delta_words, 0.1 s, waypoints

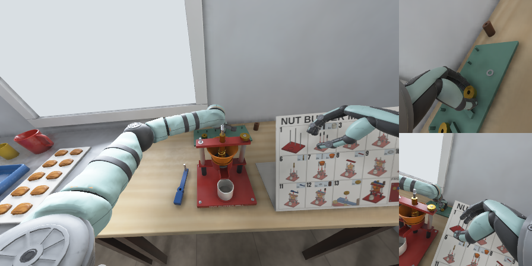R 246 215 222, -46 86 23, 15 -18 97, 26, tips 13 20 105, 20 59 105, 6 59 105. L 81 460 538, 0 100 0, -33 0 -94, 30, tips 13 -18 105, 18 -60 106, 4 -61 105. Base. Head 28 29. Camera 1324, -6 63 78, 100 9 0

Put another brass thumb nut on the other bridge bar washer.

R right 0 close 1t500500500m500499500 L right 0 tipaway 0 close 8t500496500i500506500m500505500 B500500500 E495501
